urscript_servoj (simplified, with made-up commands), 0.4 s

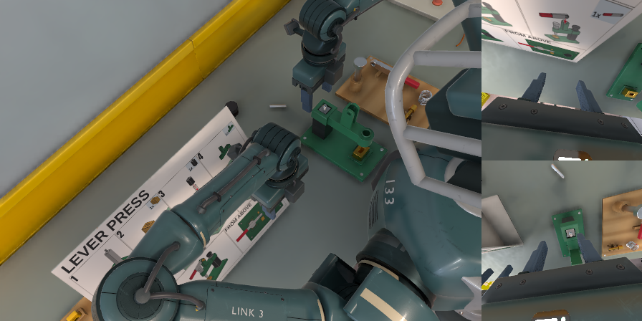R joints 116 36 -96 114 -66 90 -103, 370 -106 169, -1 1 -100, 0 -100 -1, 58. L joints 129 37 -112 133 116 -73 86, 290 115 120, -1 0 -100, -1 -100 0, 60. Torso joints 279. Base. Camera 73 342 852, 41 -29 -87, -74 -66 -13
right: servoj([2.0274, 0.6309, -1.6757, 1.9948, -1.1579, 1.5683, -1.7922])
right: rq_move(120)
left: servoj([2.2470, 0.6505, -1.9523, 2.3300, 2.0159, -1.2692, 1.4990])
left: rq_move(116)
set_torso([0.279])
set_base([0.000, 0.000, 0.0000])

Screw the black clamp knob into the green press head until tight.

right: servoj([1.9073, 0.4631, -1.7461, 1.6591, -1.2653, 1.5217, -1.9621])
